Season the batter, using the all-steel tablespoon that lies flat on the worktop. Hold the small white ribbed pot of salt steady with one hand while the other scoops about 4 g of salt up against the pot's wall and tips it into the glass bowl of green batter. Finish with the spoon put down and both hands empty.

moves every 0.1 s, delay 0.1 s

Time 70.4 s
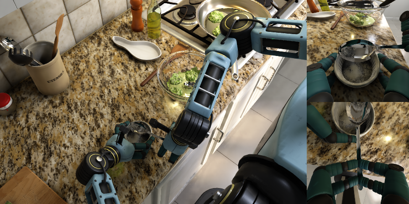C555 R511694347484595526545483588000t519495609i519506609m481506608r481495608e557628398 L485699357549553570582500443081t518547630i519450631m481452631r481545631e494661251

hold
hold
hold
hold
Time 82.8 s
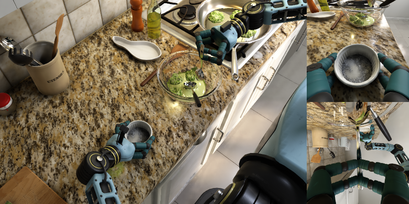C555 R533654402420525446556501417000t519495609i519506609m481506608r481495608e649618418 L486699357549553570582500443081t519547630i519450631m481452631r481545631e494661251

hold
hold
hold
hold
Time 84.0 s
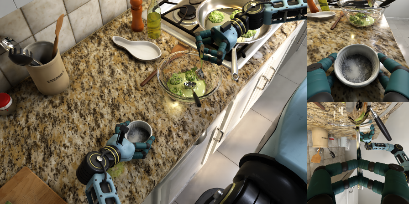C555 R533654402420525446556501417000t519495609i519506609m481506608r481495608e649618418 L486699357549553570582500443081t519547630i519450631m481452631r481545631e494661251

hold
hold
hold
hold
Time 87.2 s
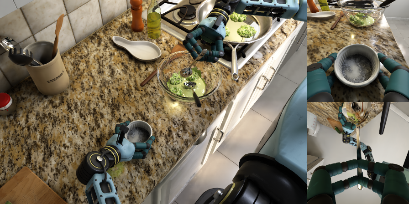C555 R528644386458529414588534468000t519495609i519506609m481506608r481495608e627633423 L486699357548553570582500443081t519547630i519450631m481452631r481545631e494661251

R489506473511476511500e453509503
R488508472512476511500e452507501
R486512472512475511500
R484517472512475511500
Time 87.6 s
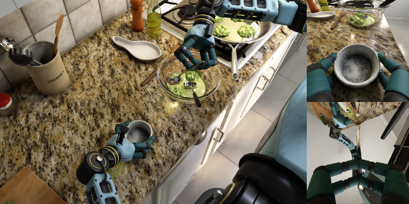C555 R524647378479536409588547498000t519495609i519506609m481506608r481495608e612636424 L486699357548553570582500443081t519547630i519450631m481452631r481545631e494661251

R483521471512475511500
R481525470511476511500
R481527469511476511500
R481528469512476511500
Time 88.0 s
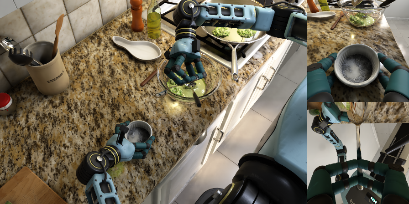C555 R517656367502547412576557532000t519495609i519506609m481506608r481495608e594639420 L486699357548553570582500443081t519547630i519450631m481452631r481545631e494661251

R481528470512476511500
R481528470512476511500
R482527471512477511500
R487519479509484508500 Lt499479499i501532498m501529497r501472497
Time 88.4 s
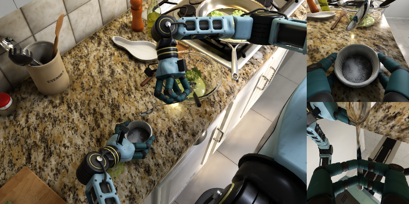C555 R512665359518557420559559555000t519495609i519506609m481506608r481495608e578638413 L486699357548553570582500443081t519547630i519450631m481452631r481545631e494661251

R494510488505491505500 Li501532498m501529497r501472497
Li501532498m501529497r501473497
Li501532498m501529497r501473497
Li501532498m501529497r501473497
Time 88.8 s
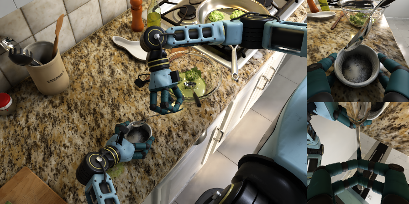C555 R510667356522561424552558562000t519495609i519506609m481506608r481495608e574638410 L485699357549553570582500443081t518547631i519450631m481452631r481545631e494661251

Li501532498m501529497r501473497
hold
hold
hold
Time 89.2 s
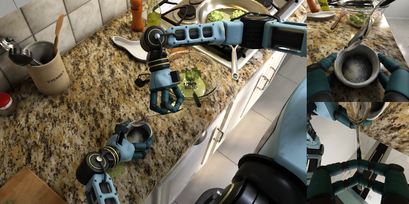C555 R510667356521562424552559562000t519495609i519506609m481506608r481495608e574638410 L485699357549553570582500443081t518547630i519450631m481452631r481545631e494661251

hold
hold
hold
hold
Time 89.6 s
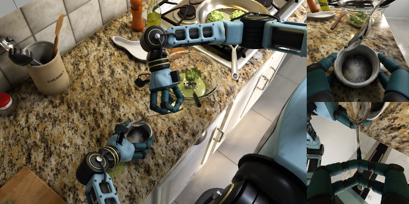C555 R510667356521562424552559562000t519495609i519506609m481506608r481495608e574638410 L485699357549553570582500443081t518547630i519450631m481452631r481545631e494661251

hold
hold
hold
hold
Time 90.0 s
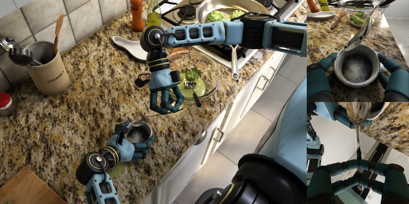C555 R510667356521561424552559562000t519495609i519506609m481506608r481495608e574638410 L485699357549553570582500443081t518547630i519450631m481452631r481545631e494661251

hold
hold
hold
hold
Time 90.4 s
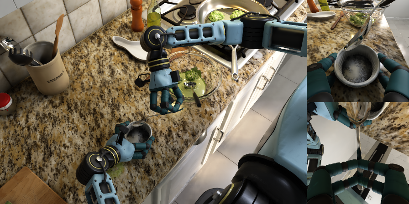C555 R510667356521561424552559562000t519495609i519506609m481506608r481495608e574638410 L485699357549553570582500443081t518547631i519450631m481452631r481545631e494661251

hold
hold
hold
hold
